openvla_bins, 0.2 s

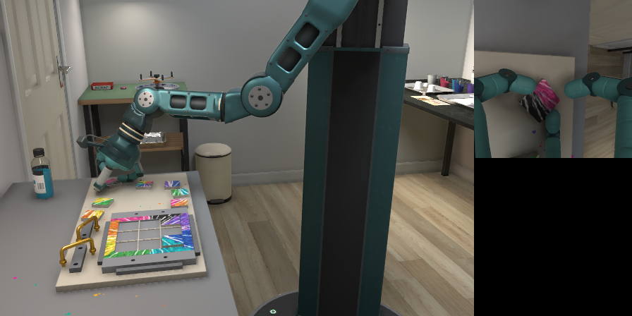R -328 54 1160, -46 62 64, 30 -57 77, 39, tips 0 -30 137, 20 12 134, -26 15 136. Base. Camera 1150, -1 -95 -32

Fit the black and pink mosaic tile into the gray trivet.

128 124 127 129 126 133 39 128 128 128 128 128 128 128 128 128 128 128 128
